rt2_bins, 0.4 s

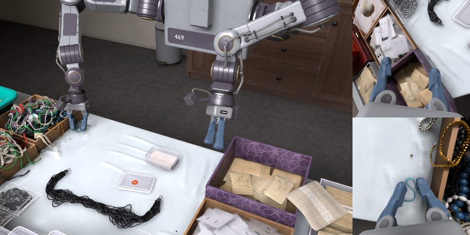R 364 -342 16, 29 11 -95, 35 -94 0, 19. L 436 182 179, 54 8 -84, -68 -54 -49, 72. Base. Camera 1078 405 714, -74 -38 -56, -45 89 -1

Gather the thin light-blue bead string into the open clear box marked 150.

0 128 128 128 128 129 128 255 128 128 128 128 128 128 0 128 128 128
